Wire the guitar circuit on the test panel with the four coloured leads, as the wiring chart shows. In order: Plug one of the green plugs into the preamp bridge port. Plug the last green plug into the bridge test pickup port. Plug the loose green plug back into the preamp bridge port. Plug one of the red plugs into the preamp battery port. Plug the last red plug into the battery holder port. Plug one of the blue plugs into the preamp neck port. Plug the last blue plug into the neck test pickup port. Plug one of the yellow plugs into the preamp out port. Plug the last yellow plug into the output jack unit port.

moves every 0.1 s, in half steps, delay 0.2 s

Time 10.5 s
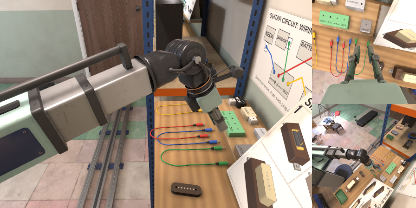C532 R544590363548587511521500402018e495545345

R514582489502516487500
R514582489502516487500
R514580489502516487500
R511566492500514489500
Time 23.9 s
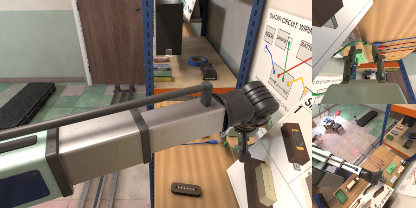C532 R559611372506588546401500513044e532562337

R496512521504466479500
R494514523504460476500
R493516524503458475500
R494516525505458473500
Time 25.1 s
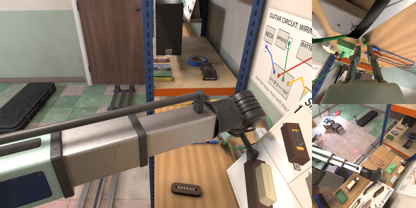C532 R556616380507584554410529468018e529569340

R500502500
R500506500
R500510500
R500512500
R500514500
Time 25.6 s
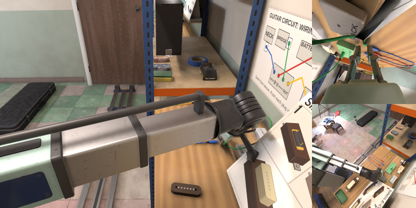C532 R556617380507584554410529468018e529569340

R500512500
R500510500
R500508500
R500506500
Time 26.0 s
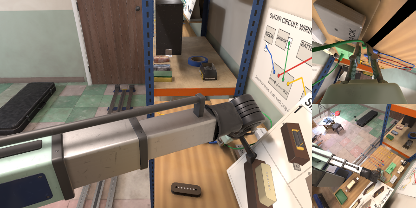C532 R556619380507584555410529468018e529571340

hold
R500502500500500500482
hold
hold
R500500500
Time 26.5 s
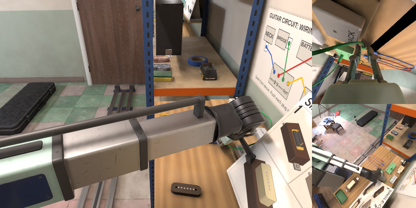C532 R556620380507583555410529468018e529572340

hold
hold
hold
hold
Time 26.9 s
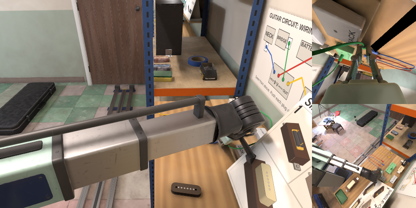C532 R557620380508583555410529468011e529572340

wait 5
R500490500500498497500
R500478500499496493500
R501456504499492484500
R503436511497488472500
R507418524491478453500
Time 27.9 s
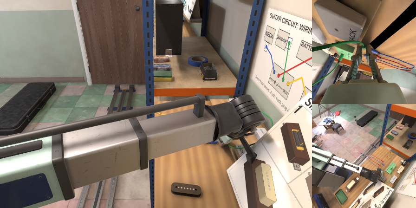C532 R557619380508583554411530467011e529571340

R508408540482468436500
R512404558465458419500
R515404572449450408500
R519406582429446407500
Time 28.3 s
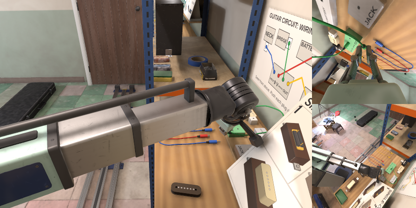C532 R557607383520583552423546456012e523561344

R523410584415446413500
R540422578409452430500
R559438568411460447500
R584460555424470465500
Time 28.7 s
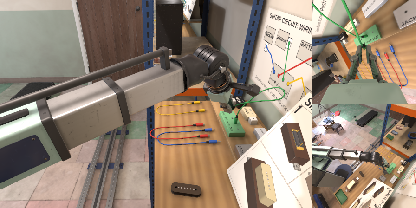C532 R560593395548581534466553422011e512550363

R606480542437476478500
R609504531452484488500
R602524521465488493500
R578542514476492496500
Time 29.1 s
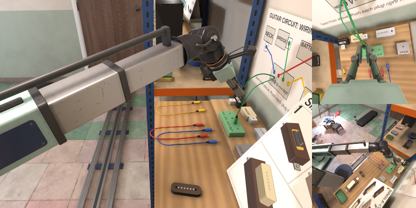C532 R572585405563577510493518402011e516545384

R554556506486496497500
R530568505
R514574503
R504574501
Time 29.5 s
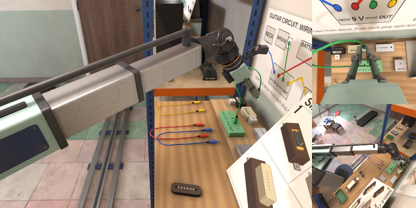C532 R586590407565576500499502400011e529550392

R501568501
R500552500
R500536500
R500522500
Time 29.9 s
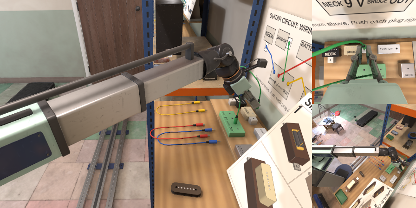C532 R587602408566576500499500400011e530560393

hold
hold
hold
hold
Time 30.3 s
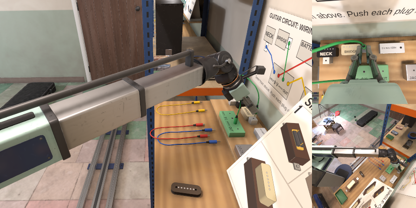C532 R588606408565576500499501400011e530564393

hold
R500504500501500493500
R497506500504500490500
R497510500504500490500
R497508500
R499510501
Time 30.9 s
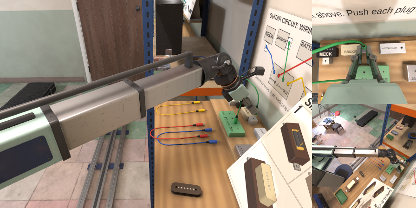C532 R588607408567574500499501400011e529565393

R500510500
R500512500
R500512500
R500510500
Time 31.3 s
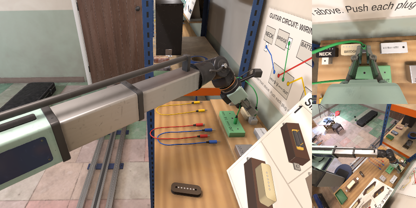C532 R587608408569572501499503400011e528567392

hold
hold
hold
hold
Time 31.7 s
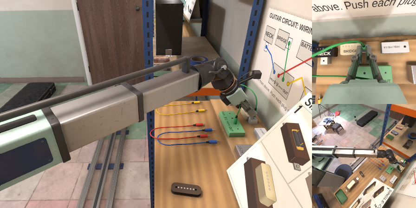C532 R587610408569572501499503400011e528569392

R501508499
R501514499
R501518499
R501522499
R501522499
R501526499
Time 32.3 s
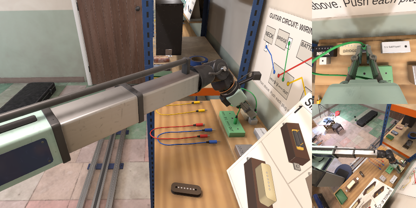C532 R587611408569572501499503400011e528570392

hold
hold
R500512500
R500506500
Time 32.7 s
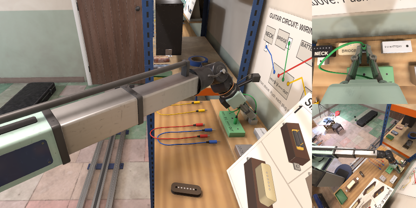C532 R587612408570571501499503400011e528572392

R500500500
R500498500
R500496500
hold
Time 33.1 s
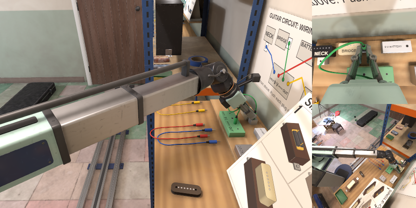C532 R587612408570572501499503400011e528571392

hold
R500498500500498500514
R500498500500498500510
R494494500
R486486500
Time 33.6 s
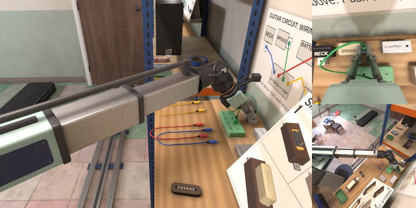C532 R587612408569573501499502400011e528571392

R470476498
R453466498
R431458498
R408454498501500499497
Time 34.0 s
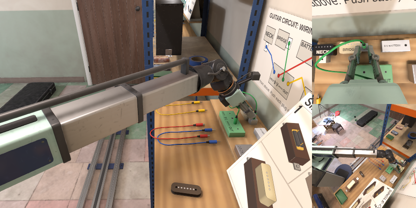C532 R585610408569573502500503400021e526569392

R385452497
R370454496
R363460492
R353460487497500503500
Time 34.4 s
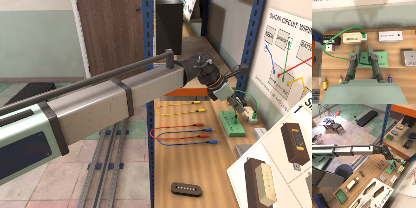C532 R573604408569572502500503400018e514563390

R356472473496500504500
R490490496500500500500 B500500500
R480486497
hold
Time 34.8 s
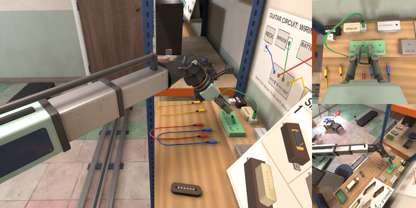C532 R564604407570571505502505400018e504563387

R476482498497504500500
hold
R477482497
R479484498
